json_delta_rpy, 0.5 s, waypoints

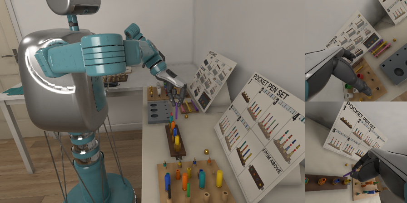R 480 -229 179, 0 0 -100, 87 -49 0, 0, tips 15 38 124, 17 55 125, 7 45 63. L 409 238 225, 0 0 -100, -100 0 0, 96, tips 15 12 123, 21 -106 124, 4 -106 125. Base. Camera 388 -909 492, 0 92 -40, 100 -3 -7

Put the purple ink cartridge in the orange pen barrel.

{"right": {"position": {"x": -8.4, "y": 57.6, "z": -25.3}, "rotation": {"roll": 0.1, "pitch": 0.1, "yaw": 0.0}, "grip": 0.01, "thumb": {"thumb_x": 1.8, "thumb_y": 11.3, "thumb_z": -3.7}, "index": {"index_x": 1.2, "index_y": -10.0, "index_z": -4.0}, "middle": {"middle_x": 0.0, "middle_y": 0.0, "middle_z": -0.2}}, "left": {"position": {"x": -0.2, "y": 0.0, "z": 0.0}, "rotation": {"roll": -0.1, "pitch": 0.1, "yaw": 0.0}}, "base": {"forward": -0.3, "left": -0.5, "turn_left": 0.0}}
